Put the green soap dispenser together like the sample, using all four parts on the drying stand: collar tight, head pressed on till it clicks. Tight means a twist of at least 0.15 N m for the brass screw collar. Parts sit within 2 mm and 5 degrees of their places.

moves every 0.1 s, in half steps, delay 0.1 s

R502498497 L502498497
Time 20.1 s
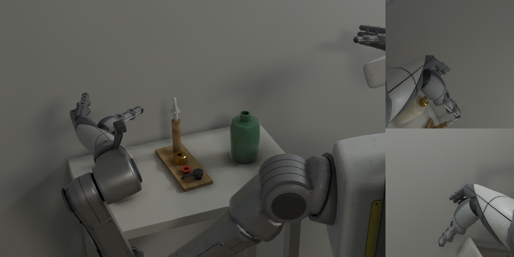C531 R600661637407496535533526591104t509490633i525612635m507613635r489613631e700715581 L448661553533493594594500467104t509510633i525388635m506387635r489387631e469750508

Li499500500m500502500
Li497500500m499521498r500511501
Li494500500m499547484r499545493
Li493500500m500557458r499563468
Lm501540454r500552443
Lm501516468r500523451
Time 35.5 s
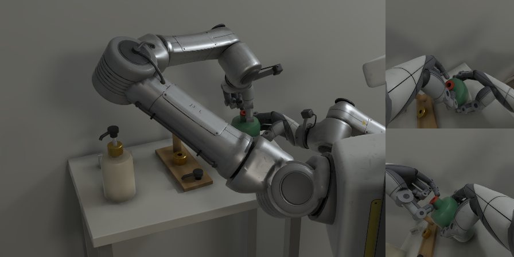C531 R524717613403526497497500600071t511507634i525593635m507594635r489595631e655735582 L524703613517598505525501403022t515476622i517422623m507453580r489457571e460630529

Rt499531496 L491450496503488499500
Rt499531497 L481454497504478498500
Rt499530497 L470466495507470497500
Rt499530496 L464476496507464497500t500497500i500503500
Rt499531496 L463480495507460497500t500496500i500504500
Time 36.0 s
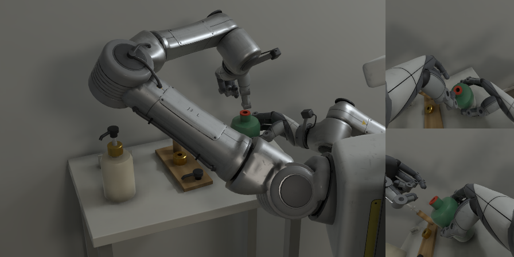C531 R524717613403526497497500600071t511507634i525593635m507594635r489595631e655735582 L520693613517598510539503408022t515476622i517422623m507453580r489457571e459630524

Rt499531496 L463482495507460497500t501496500i501504500
Rt499530497 L463482495507460497500t501496500i501504500
Rt499530497 L463482495507460497500t501496500i501504500
Rt499530496 L464482496507460500500t500496499i500504499e505494503
Rt499531496 L463482495507460500500t500500501i499500500e506496506
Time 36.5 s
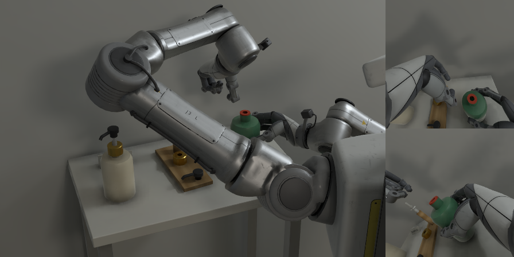C531 R524717613403526497497500600071t511507634i525593635m507594635r489595631e655735582 L510689613516596522568506427013t516470622i518428623m507453580r489457571e458630522

Rt499530496 L464484496507460497500t500499500i500501500
Rt499530497r501495500 L464486496507460497500t500494499i501506499m500500498r500500498
Rt499530497 L464490496507460497500t500499500i500500501m500500501r500500501
Rt499530497 L464492496507460497500t500495499i500504499m500500499r500500499
Rt499531496 L463494495507460497500t499503501i499498501m500500501r500500501
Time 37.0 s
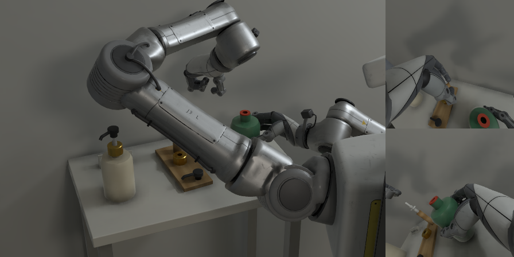C531 R524717613403526497497500600071t511507634i525593635m507594635r489595631e655735582 L500685612509594533590507456007t517466621i519433623m507453579r489457570e459629522

Rt499531496 L463496495507460500500
Rt499531496 L464496496508460498500
Rt499530497 L466498497507460497500t500501500i500499500
Rt499530497 L466500494507460497500e511494519
Rt499531497r500495500 L467500495506462499500
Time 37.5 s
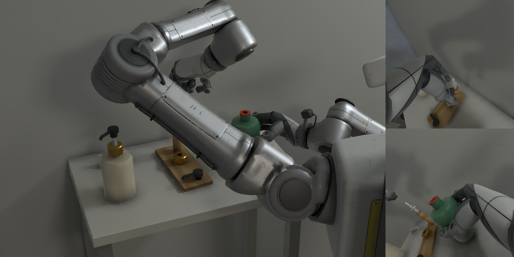C531 R524717613403526497497500600071t511507634i526593635m507594635r489595631e655735582 L489685612499591540599505491010t517468622i518430624m507453580r489457571e461626524

Rt499531496 L472502496506468499500
Rt499531496 L481506497504476498500
Rt499531496 L491516496503488499500
Rt499531497 L497516498500494500500
Rt499531497 L501508498
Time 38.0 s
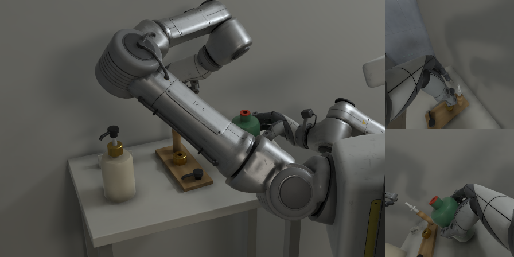C531 R524717613403526497497500600071t511507634i526593635m507594635r489595631e655735582 L482688612490590543599503516010t517468622i518430624m507453580r489457571e463626527

Rt499530496 L504500498500500500500
Rt499531496 L502498497
Rt499531496
Rt499531497 L498502503
Rt499530497 L496510514
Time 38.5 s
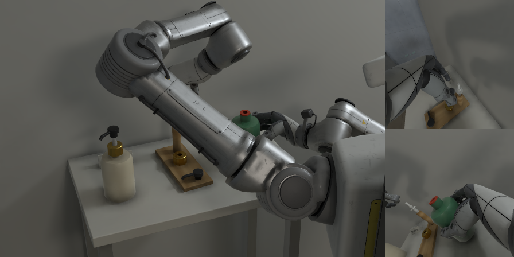C531 R524717613403526497497500600071t511507634i526593635m507594635r489595631e655735582 L482688612490590543599503517010t517468622i518430624m507453580r489457571e463626528

Rt499530496 L493518522
Rt499531496 L491526525
Rt499531496 L491526521
Rt499531497 L495526511
Rt499531496 L501520503t500497500i500503500
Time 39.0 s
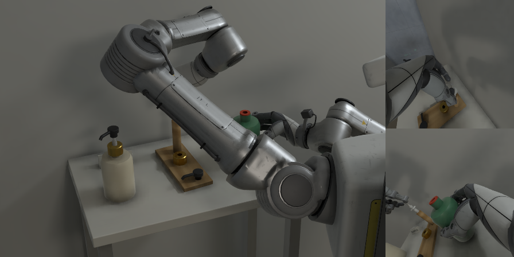C531 R524717613403526497497500600071t511507634i526593635m507594635r489595631e655735582 L480694617490590542599503517010t517468622i518430624m507453580r489457571e465625532

Rt499531496 L501512498t501495500i501505500
Rt499531496 L502504497
Rt499531496 L502500497t501495500i501505500
Rt499531496 Lt501495500i500505500
Rt499530497 Li500505500
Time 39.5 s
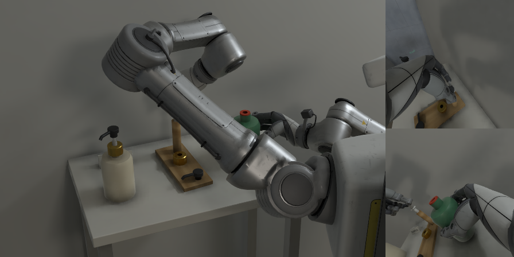C531 R524717613403526497497500600071t511507634i526593635m507594635r489595631e655735582 L479697618490590543599503516001t518462622i519436624m507453580r489457571e466625533

Rt499530497 Lt501495500i500505500
Rt499531496 Lt501495500i501505500
Rt499531496 Lt500498499i500502498
Rt499531496 Lt500496498i501505497m500500498r500500498
Rt499530496 Lt500493496i501508495m500500496r500500497
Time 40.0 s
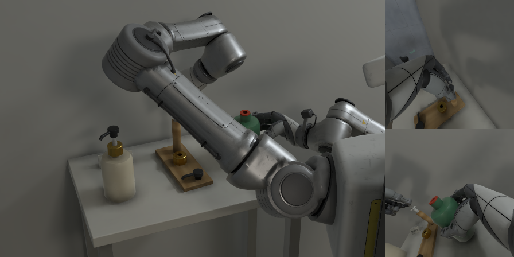C531 R524717613403526497497500600071t511507634i526593635m507594635r489595631e655735582 L479697618490590543599503516000t518459623i519439625m507453580r489457571e466625533

Rt499531496 Lt500493497i501507496r500500497
Rt499531497 Lt500493498i501507497m500500497r500500497
Rt499531497 Lt500493498m500500497r500500497
Rt499531497 Lt500493498m500500497r500500497
Rt499531496 L502490497t500493497m500500497r500499497
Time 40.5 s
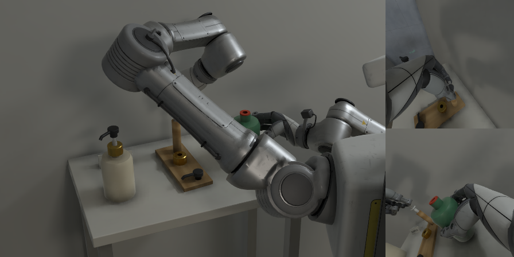C531 R524717613403526497497500600071t511507634i526593635m507594635r489595631e655735582 L479697618490590543599503516000t518458622i519440624m507453575r489456566e466625533

Rt499531496 L502474497t500493497m500500497r500499497e498502496
Rt499531496 L502452497e497500491
Rt499531496 L501432498t500493498m500500497r500499497e499494487
Rt499531496 L503412499e503488485
Rt499531496 L504398498e507484486
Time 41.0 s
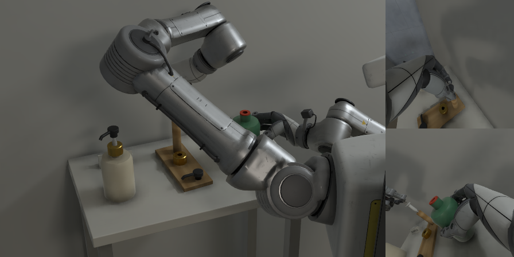C531 R524717613403526497497500600071t511507634i526593635m507594635r489595631e655735582 L479689618490590543599503516000t518458622i519440624m507453570r489455562e465625530

Rt499530496 L515396495500502500500t500493497m500499498r500499499e512478489
Rt499530496 L535406494502506501500e519474496
Rt499531497 L563424491501512503500e527470503
Rt499531497 L587446488501516503500
Rt499531497 L602462486500520500500
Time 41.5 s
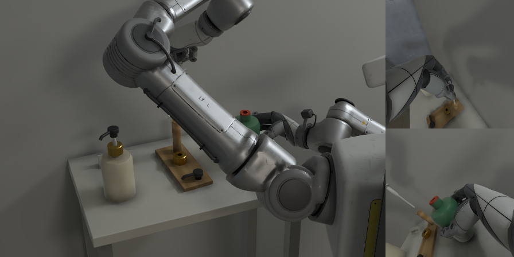C531 R524717613403526497497500600071t511507634i526593635m507594635r489595631e655735582 L488664617493590543599503510000t518458622i519440624m507452567r489454560e470618528

Rt499531496 L608472485500522500500
Rt499531496 L608480485500522500500
Rt499531496 L607490486500522500500e540476519
Rt499531496 L594500487499520497500e533482522
Rt499530496 L576512490499516497500e527486520
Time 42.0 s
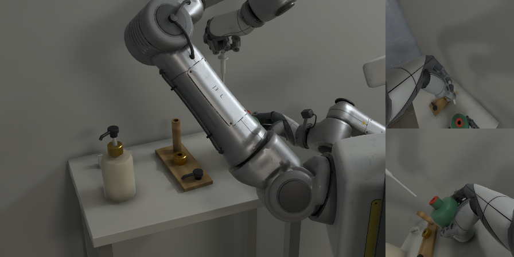C531 R524717613403526497497500600071t511507634i526593635m507594635r489595631e655735582 L513659614499590544600504494000t518458622i519440624m507452567r489454560e479611530

Rt499531496 L549516491498510499500e519492515
Rt499531497 L523518494
Rt499530497 L507512497
Rt499531497
Rt499531496 L502500497
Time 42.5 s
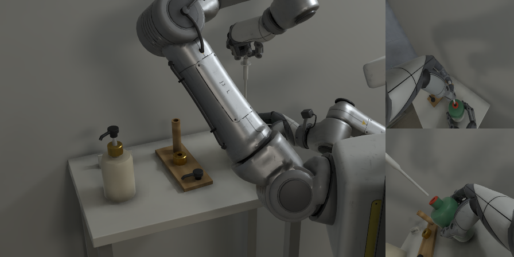C531 R524717613403526497497500600071t511507634i526593635m507594635r489595631e655735582 L524663613503590543599503486000t518458622i519440624m507452567r489454560e483609533

Rt499531496
Rt499531496 Lt500493497
Rt499531496 L502500497501500498500t500493497
Rt499531496 L502502497t500493498
Rt499531496 L502510497t500493498
Rt499531497 L502522497t500493498
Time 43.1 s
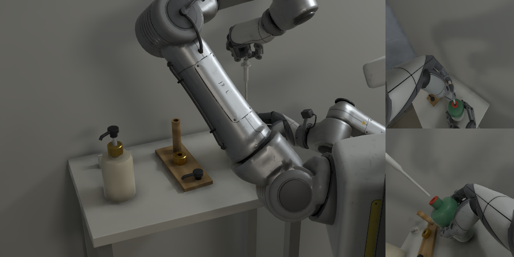C531 R524717613403526497497500600071t511507634i526593635m507594635r489595631e655735582 L524663613504590544599502486000t518458622i519440624m507452567r489454560e482609533

Rt499530497 L501530498t500493497
Rt499531496 L501534498t500493497
Rt499531496 L502540497t500493497
Rt499531496 L502548497t500493497
Rt499531496 L502552497t500493497
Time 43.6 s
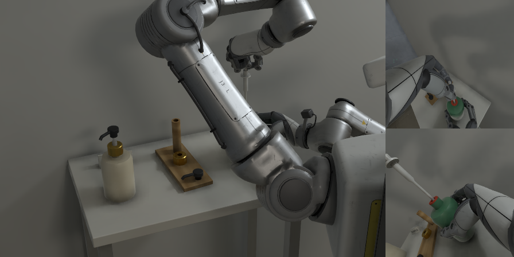C531 R524717613403526497497500600071t511507634i526593635m507594635r489595631e655735582 L524672613504590544599503486000t518458622i519440624m507452567r489454560e483610535

Rt499531496 L502554497t500493498e501512524
Rt499531496 L502554497t500493498e497518529
Rt499531496 L501554498t500493498e494524534
Rt499531496 L502550497t500493497e495524533
Rt499531497 L502544497t500493497e500518526
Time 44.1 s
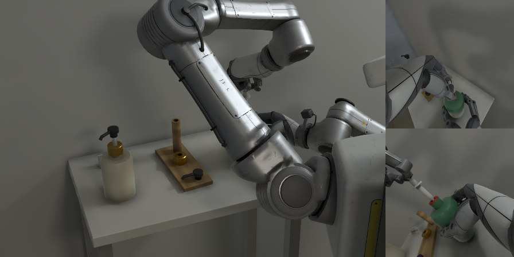C531 R524717613403526497497500600071t511507634i526593635m507594635r489595631e655735582 L524686613504590544599503486000t518458622i519440624m507452567r489454560e483613541

Rt499531496 L504534498t500493497
Rt499531496 L504524498t500493497
Rt499531496 L502514497t500493498
Rt499531496 Lt500493498
Rt499531496 Lt500493498
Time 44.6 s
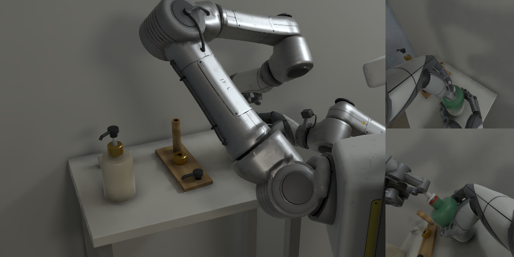C531 R524717613403526497497500600071t511507634i526593635m507594635r489595631e655735582 L524695613504590544599502486000t518458622i519440624m507452567r489454560e483616545

Rt499531496 Lt500493497
Rt499531497 Lt500493497
Rt499531497 L501498498t500493497
Rt499531496 L501502498t500493497
Rt499531496 L501504498t500493498
Rt499531496 L504504498t500493498
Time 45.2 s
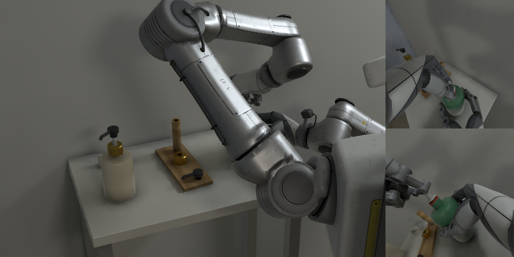C531 R524717613403526497497500600071t511507634i526593635m507594635r489595631e655735582 L524696613504590544599502486000t518458622i519440624m507452567r489454560e483616545

Rt499531496 Lt500497499i501504498
Rt499531496 Lt500500499i500501500
Rt499531496 Lt500501500i500499500
Rt499531496
Rt499531496 Lt500501500i500499500
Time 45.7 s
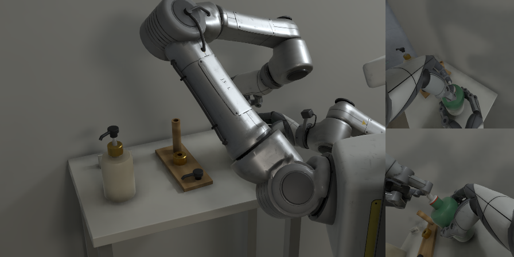C531 R524717613403526497497500600071t511507634i526593635m507594635r489595631e655735582 L524696613504590544599502486000t518460622i519439624m507452567r489454560e483616546

Rt499531496 Li500499500
Rt499531496 Lt499505499i499495499m500500501r500500501
Rt499531497 Lt499507500i499493500m500501506r500502505
Rt499531497 Li499494500m500502508r500501506
Rt499531496 Lm500502508r500501506
Rt499531496 Lm500500506r500501506
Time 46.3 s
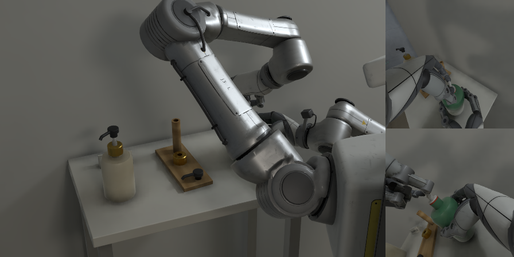C531 R524717613403526497497500600071t511507634i526593635m507594635r489595631e655735582 L524696613504590544599502486008t517466622i518432624m507453573r489455564e483616546

Rt499531496 Lm499499504
Rt499531496 Lr500501503
Rt499531496 Lm500500502
Rt499531496 L501494498m500500501
Rt499531496 L501488498
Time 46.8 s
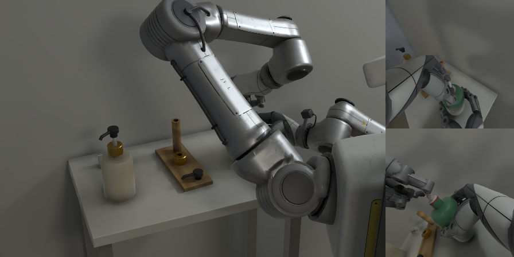C531 R524717613403526497497500600071t511507634i526593635m507594635r489595631e655735582 L524696613504590544599502486009t517468622i518431624m507454580r489457571e483616546

Rt499531496 L502476497
Rt499531496 L502464497
Rt499531496 L502464497
Rt499531496 L502472497
Rt499531497 L503482499
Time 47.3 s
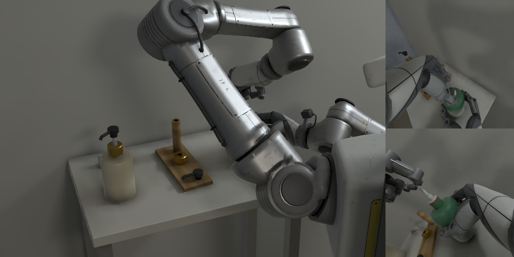C531 R524717613403526497497500600071t511507634i526593635m507594635r489595631e655735582 L524690612504590544599502486009t517468622i518431624m507453580r489457571e482615543

Rt499531497
Rt499531496
Rt499531496
Rt499531496
Rt499531496 L502498497t500501501i500499501m500500501
Rt499531496 Lt498508507i499489508m500499510
Rt499531496 Lt495522512i500475512m498486536
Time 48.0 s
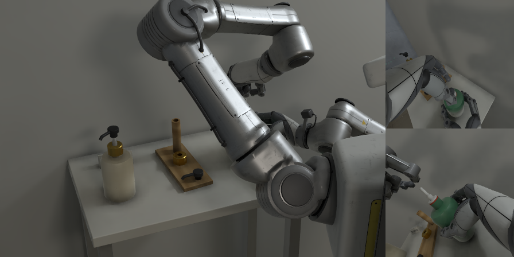C531 R524717613403526497497500600071t511507634i526593635m507594635r489595631e655735582 L524688613504590544599502486010t517468623i518429625m507454580r489457571e482614542

Rt499531496 Lt493535510i504465509m499455551
Rt499531496 Lt494532503i507471502m499440540
Rt499531496 Li507484499m502456517
Rt499531496 Lt499509498m502477502
Rt499531496 Lm501490500
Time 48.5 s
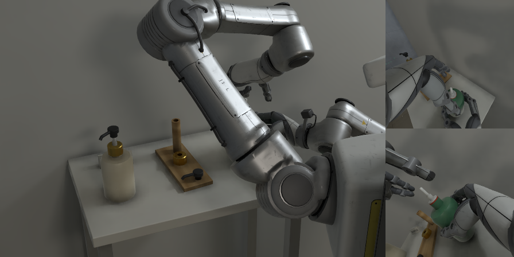C531 R524717613403526497497500600071t511507634i526593635m507594635r489595631e655735582 L524688613504590544599502486099t509507634i524388635m506396635r489457571e482614542

Rt499531496
Rt499531496 Lm500497500
Rt499531496 L498492496t501495501i501502500m500505500
Rt499531497 L489480495497502501500t501491501i501505500m500509500
Rt499531496 L471480490490504501500t502489501i500508500m500511500
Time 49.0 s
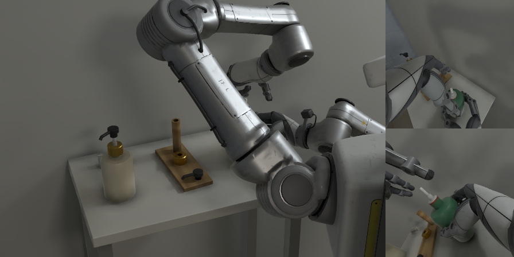C531 R524717613403526497497500600071t511507634i526593635m507594635r489595631e655735582 L523687612504590543599502485095t509505634i525395637m507393635r489457571e481614541

Rt499531496 L448492488483506503500t502490500i500505499m500511500e456526476
Rt499531496 L435506486479506503500t502491500i500503498m500511500e450532477
Rt499531496 L433516485478506505500t502491500i500504499m500511500e455532478
Rt499531496 L439528484480506506500t502490500i500507500m500511500e462530482
Rt499531496 L445540486482504505500t502490500i500510500m500506500
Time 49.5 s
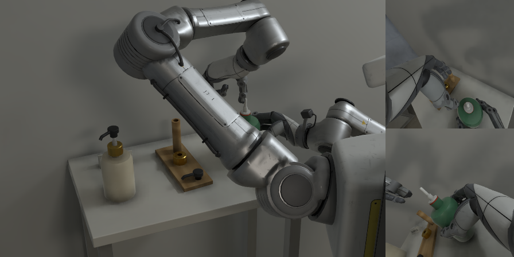C531 R524717613403526497497500600071t511507634i526593635m507594635r489595631e655735582 L509689609504596528598502480069t512491634i525402636m507409635r489457571e471620535

Rt499531497 L448546488483504503500t501492500i500510500m500505500
Rt499531497 L450550489483504503500t500498500i500510500m500504500
Rt499531496 L453552488484504502500t500498500i500504500
Rt499531496 L453552488486504503500t500501500i500500499m500501500
Rt499531496 L453550488485504505500t500495499i500502499m500503499
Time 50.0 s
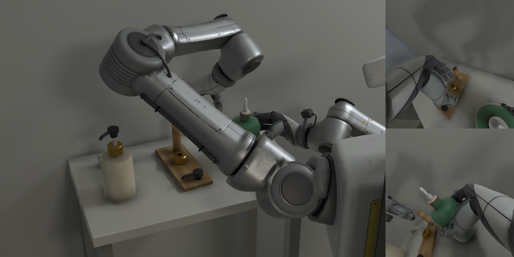C531 R524717613403526497497500600071t511507634i526593635m507594635r489595631e655735582 L495702606503599513597501476050t513483634i525415636m506417635r489457571e464627532

Rt499531496 L454550487485504505500t500499500i500502500m501500500
Rt499531496 L459548490486504503500t500498500m500501500
Rt499531496 L466546490489504502500t500501500i500501500m500499500
Rt499531496 L478536493494502501500
Rt499531496 L492524495497500501500e496512509
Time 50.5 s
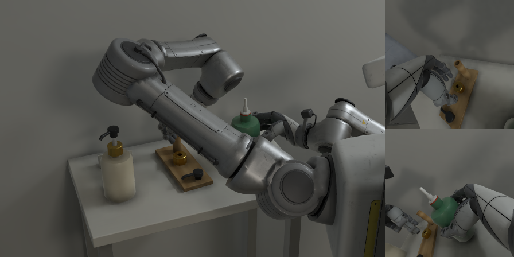C531 R524717613403526497497500600071t511507634i526593635m507594635r489595631e655735582 L484715603500600500596500472047t513481634i525417635m507418635r489457571e461632531

Rt499531496 L499512497
Rt499531496
Rt499531496
Rt499531496
Rt499531497i498483499
Rt499531497 L500504500
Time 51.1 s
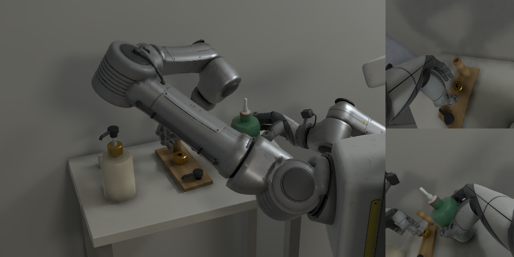C531 R524717613403526497497500600071t511507634i526593635m507594635r489595631e655735582 L483718603500600500596500472048t513481634i525417635m507417635r489457571e460633532

Rt499531496 L498514503
Rt499531496 L494524506
Rt499531496 L493530507
Rt499531496 L494530506e515494521
Rt499531496 L498526503e516490520
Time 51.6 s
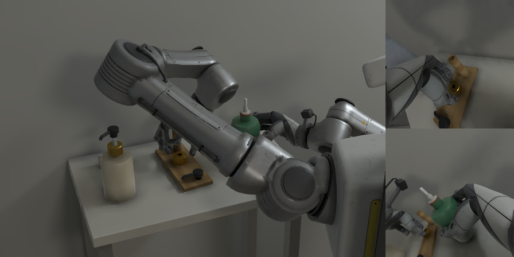C531 R524717613403526497497500600071t511507634i525593635m507594635r489595631e655735582 L482724605500600499596500472048t513481634i525417635m507417635r489457571e461634535

Rt499531496 L500516500t501497500i500503500m500503500e512492515
Rt499531496 L502510497t501495500i500504500m500504500
Rt499531496 Li500504500m500504500
Rt499531496 L501500498t501496500i500504500m500504500
Rt499531496 L501498498t500497500i500504500m500504500
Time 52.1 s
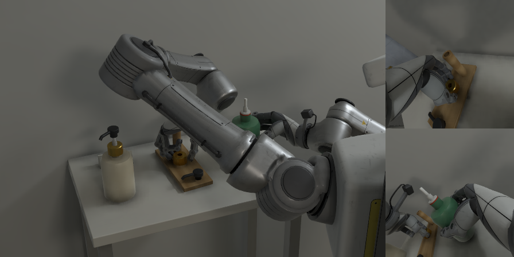C531 R524717613403526497497500600071t511507634i525593635m507594635r489595631e655735582 L482728605500600500596500472039t514477634i525421635m507422635r489457571e463632537

Rt499531496 Lt500497500i500504500m500504500
Rt499531496i499483499 Lt500497500i500504500m500504500
Rt499531496 Lt501497500i500504500m500499500
Rt499531496 Lt500501500i500504500m500499500
Rt499531496 Lt500497500i500501500m500502500
Rt499531496 Lt501489498i500504499m500507499r500500498
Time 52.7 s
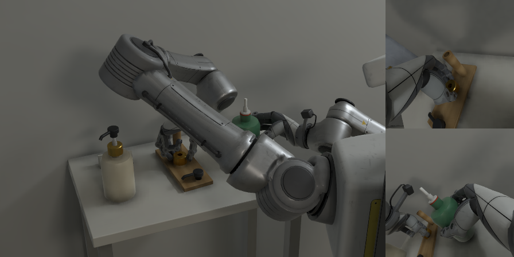C531 R524717613403526497497500600071t511507634i525593635m507594635r489595631e655735582 L481728605500600500596500472033t514474634i525427635m507424635r489457571e463632537

Rt498531496 Lt501487497m500507498r500500497
Rt498531496 Lt501490498m500505498r500500497
Rt498531496 Lt501488497i499505499m500506498r500500497
Rt498531496 Lt501486497i499506499m500507498r500500497
Rt498531496 L501488498t501486496i499506498r500500497
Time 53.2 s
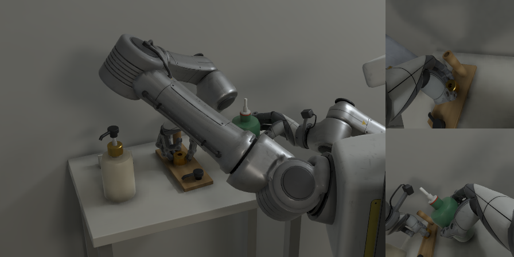C531 R524717613403526497497500600071t511507634i525593635m507594635r489595631e655735582 L481728605500600500596500472030t515472634i526427635m507426635r489457567e463632537

Rt498531496 L501474498t501484496i499508498m500509497r500499497
Rt498531496 L502454497t501484496r500499497
Rt498531496 L502436497t501484496i499509498m499510497r500499497
Rt498531496 L504418498t501482496
Rt498531496 L507404500t502480494i498510497m499511496r500499498
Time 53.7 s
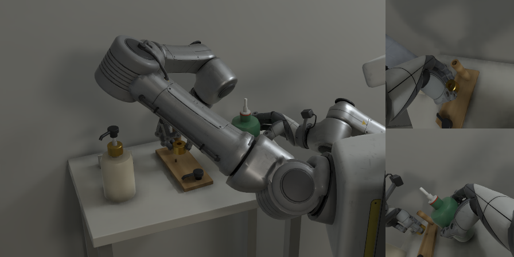C531 R524717613403526497497500600071t511507634i525593635m507594635r489595631e655735582 L481718605500600500596500472029t515472634i526428635m507426635r489455562e462631533

Rt498531496 L518396502t502479494m500511496e502486482
Rt498531496 L531398504t502479494r500498499e512480496
Rt498531496 L549406506t502479494e528468511
Rt498531496 L566414509t502479494
Rt498531496 L578426513t502479494
